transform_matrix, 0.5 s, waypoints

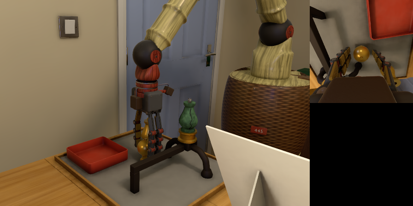R 612 -289 58, 1 0 -100, -45 -90 -1, 72. Camera 1298 69 428, -86 -42 -29, -44 90 3
matrix: 0.895 -0.445 0.005 0.612 -0.445 -0.895 0.004 -0.289 0.003 -0.006 -1.000 0.058; gripper: 0.072

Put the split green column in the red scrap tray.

matrix: 0.894 -0.416 0.164 0.595 -0.411 -0.909 -0.068 -0.258 0.177 -0.006 -0.984 0.234
